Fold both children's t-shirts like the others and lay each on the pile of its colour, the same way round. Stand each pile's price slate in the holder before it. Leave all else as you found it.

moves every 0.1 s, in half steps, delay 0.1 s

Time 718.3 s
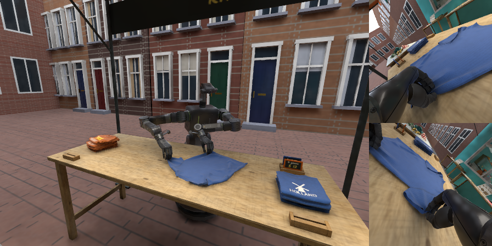C513 R471630532512598487565482426000t516543622i521558626m505555624r488551622l473554609e410584622 L543634559505597474442524578006t516464624i521442625m504445625r488446622l473444609e604584590

Lt499496500i500504500m500505500r500506500l500505500
Lt500496500i500505500m500505500r500506499l500505500
Lt500495500i500505500m500505500l500505500
Lt500494500i500506500
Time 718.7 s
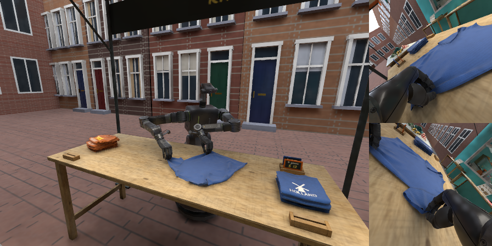C513 R471630532512598487565482426000t516543622i521558626m505555624r488551622l473554609e410584622 L543634560505597474442524578000t515463625i521446626m504450627r488453622l472450610e604585590

Lt500492499i500506499m500504499
Lt500495498i500506498m500503498
Lt501486496i500507498m500506497
Lt502479492i499511496m501508496
Lt503473490i499513495m501509496
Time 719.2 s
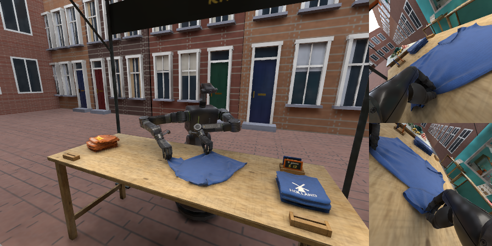C513 R471630532512598487565482426000t516543622i521558626m505555624r488551622l473554609e410584622 L543634560505597474442524578000t515463626i521448626m503450627r488453621l472452609e604585590

hold
Lm501509495
L502498502
R502490500500498500500 L502494502
R502482500502498502500 L499490504502500502500
R502474498502498502500 L499486506506502503500
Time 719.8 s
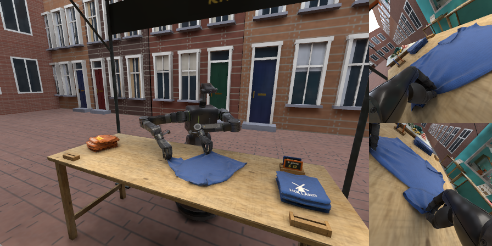C513 R471629532511599487566483426000t516543622i521558626m505555624r488551622l473554609e410584622 L542633560505597475442523578000t516462626i523448626m504450627r488453621l472452609e604584590

R504470499502498502500 L499484508506502503500
R506468497502498502500 L501482508505502505500
R507466495504498503500 L501480508505502505500
R509464495504498503500 L501478508507504505500
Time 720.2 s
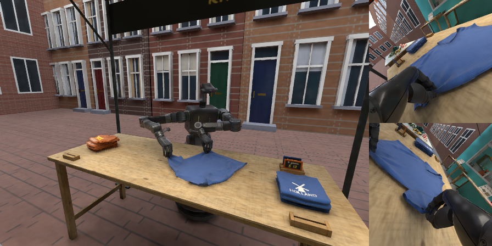C513 R472623531510599489567485427000t516543622i521558626m505555624r488551622l473554609e410583619 L542630561502598479443518580000t516462626i523448626m504450627r488453621l472452609e605584590

R509464493504498503500 L501478508508504503500
R511466491504498503500 L501476510505504505500e506484499
R514468490503498505500 L503474510505504505500e506474499
R514470490 L503476508506502503500e506470499
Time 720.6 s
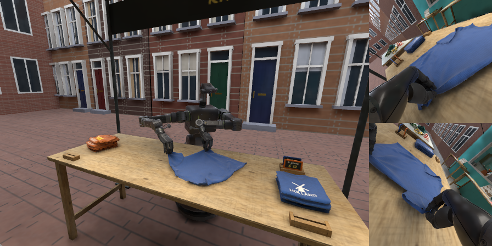C513 R474617529508599492568488428000t516543622i521558626m505555624r488551622l473554609e411581614 L542625563498599483445513582000t516462626i523448626m504450627r488453621l472452609e607580590

R516472490501498504500 L503478506506502503500e504472501
R513476492504498503500 L501480506504502503500e504474501
R513480492 L501482506504502503500e504474501
R509486495 L501488506502502502500e502482500
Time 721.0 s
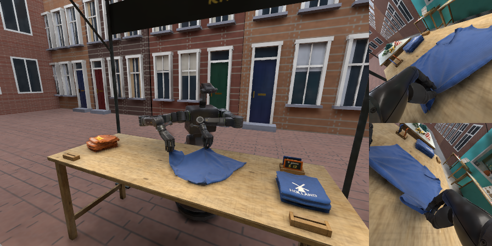C513 R476612527506600494569491428000t516543622i521558626m505555624r488551622l473554609e412578609 L542622564497599487446509583000t516462626i523448626m504450627r488453621l472452609e609575590

hold
L502496502
hold
hold
R502498502
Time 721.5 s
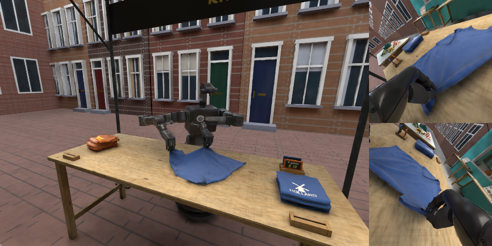C513 R476612526507600494569491428000t516543622i521558626m505555624r488551622l473554609e412578608 L542621564496599487446509584000t516462626i523448626m504450627r488453621l472452609e609574590

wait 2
R506490497500500502500 L502496500e498490500
R513482492502500502500 L504494499502500500500e500482500
R518476486 L506490497502498502500e502476500
R520476485502498502500 L508490497504498503500e502478502
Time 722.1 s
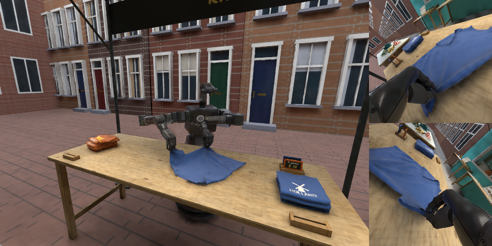C513 R479609524505600495569492428000t516543622i521558626m505555624r488551622l473554609e413577605 L543620564495599488445508583000t516462626i523448626m504450627r488453621l472452609e610571590

R523472481502498502500 L509490495e504476503
R523472481502500502500 L509490495502498502500e506476503
R525474479502500502500 L511492493502498502500e506478503
R527474478502500502500 L511490491504498503500e505478505
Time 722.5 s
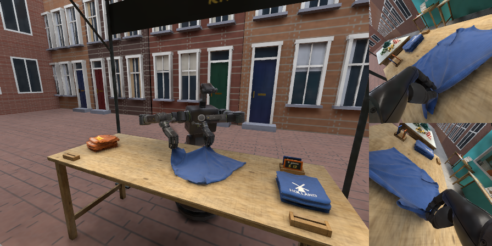C513 R483605520504600496570494429000t516543622i521558626m505555624r488551622l473554609e416574598 L544619562494599489444506583000t516462626i523448626m504450627r488453621l472452609e612566591

R530476476501498504500 L511490491
R532478476501498504500 L511490491504498503500
R532482474501500504500 L514492490504496503500
R534482470504500503500 L516492488504496503500
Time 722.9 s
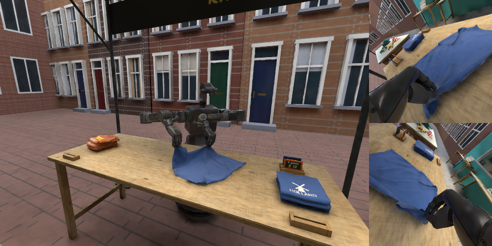C513 R490600514501600498570498429000t516543622i521557626m505555624r488551622l473554609e421569589 L547617559493599492442502582000t516462626i523448626m504450627r488453621l472452609e614564592

R537484469504498503500 L516494488504496503500
R539484469503498505500 L518492486504496503500
R539486467e538472457 L518492484503496505500e514492504
R539488465501500504500 L520494485503496505500e513484506
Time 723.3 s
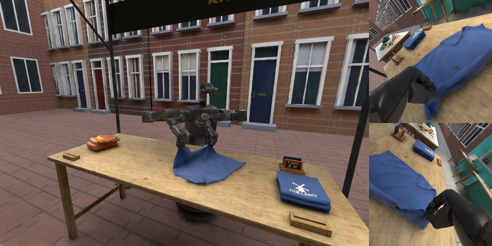C513 R497598507499600501571502430000t516543622i521557626m505555624r488551622l473554609e428564580 L550616556491599495440499580000t516462626i523448626m504450627r488453621l472452609e617564592

R539490465503498505500 L521496483504496503500e511482506
R541496465503498505500 L521496481504496503500e509486505
R543506464503498505500 L521502483505496505500e510498503
R544514462 L521504481503496505500e514502504
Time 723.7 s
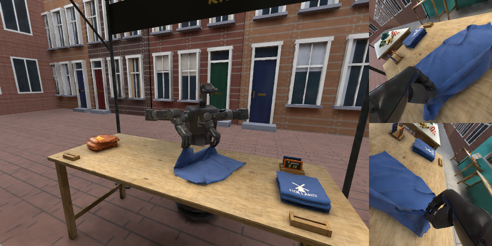C513 R504598500496600504572505431000t516543622i521557626m505555624r488551622l473554609e437559572 L553616553489599497438495578000t516461626i523448626m504449627r488453621l472452609e620561594

R544524462503500505500 L523510481503496505500
R543528464503500505500 L523512481504496503500
R543530464503498505500 L521512481504496503500
R539532467 L518514484504496503500
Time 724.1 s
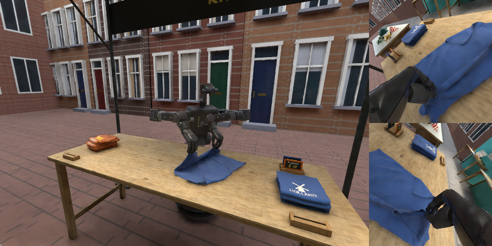C513 R513604492493600507572510431000t516543622i521557626m505555624r488551622l473554609e449559563 L558619548487599500436491576000t516461626i523448626m504449627r488453621l472452609e623563594

R534532470502500502500 L518514486503496505500
R532532472501500504500 L516512488503496505500
R532530474501500504500 L514510490
R529532478502500502500 L511510491504498503500
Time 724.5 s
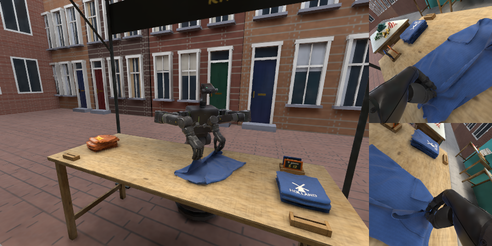C513 R520611485491599509572513432000t516543622i521557626m505555624r488551622l473554609e458561558 L561622545484599502434488575000t516461626i523448626m504449627r488453621l472452609e625566595

R525532479502500502500 L511512491
R523534481502500502500 L511510491502498502500
R523532483502500502500 L511510493502498502500
R520530485502500502500 L511510495502498502500e504518501
